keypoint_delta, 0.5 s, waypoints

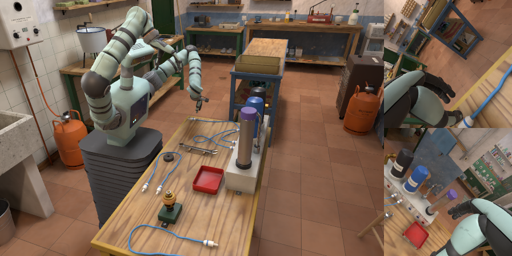R -99 317 1005, 0 100 0, 95 0 -30, 81, tips 13 -10 103, 18 89 104, 3 90 105. L 21 727 1463, -12 99 3, -25 0 -97, 22, tips 13 -22 104, 20 -57 105, 5 -57 105. Base. Camera 1662, -1 50 86, 100 2 0

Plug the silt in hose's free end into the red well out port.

R499500500501500500501500500 L499562495501501504499501495t499500501i500500500m501499500 B500500500
